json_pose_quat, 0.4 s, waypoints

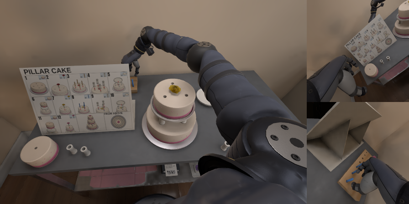R 678 -294 111, 0 0 -100, 32 95 0, 18, tips 15 24 124, 16 70 125, 6 43 74, -10 40 66, -21 39 59. L 448 260 330, -1 0 -100, -81 59 1, 47, tips 15 -5 124, 15 -89 125, 6 -44 74, -9 -40 66, -21 -39 59. Base. Head -35 49. Camera 114 -45 585, 54 -38 -75, -57 -82 0
{"right": {"position": [0.678, -0.294, 0.111], "rotation": [0.002, -0.164, -0.986, -0.001], "gripper": 0.018, "thumb": [0.015, 0.024, 0.124], "index": [0.016, 0.070, 0.125], "middle": [0.006, 0.043, 0.074], "ring": [-0.010, 0.040, 0.066], "little": [-0.021, 0.039, 0.059]}, "left": {"position": [0.448, 0.260, 0.330], "rotation": [0.004, 0.455, -0.891, -0.001], "gripper": 0.047, "thumb": [0.015, -0.005, 0.124], "index": [0.015, -0.089, 0.125], "middle": [0.006, -0.044, 0.074], "ring": [-0.009, -0.040, 0.066], "little": [-0.021, -0.039, 0.059]}, "base": [0.000, 0.000, 0.000], "head": [-0.610, 0.854]}

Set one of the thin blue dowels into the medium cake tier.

{"right": {"position": [0.679, -0.295, 0.102], "rotation": [0.001, -0.164, -0.987, -0.001], "gripper": 0.015, "thumb": [0.015, 0.028, 0.124], "index": [0.016, 0.066, 0.125], "middle": [0.006, 0.044, 0.074], "little": [-0.021, 0.038, 0.059]}, "left": {"position": [0.447, 0.260, 0.331], "rotation": [0.005, 0.455, -0.890, 0.002], "little": [-0.022, -0.039, 0.060]}}
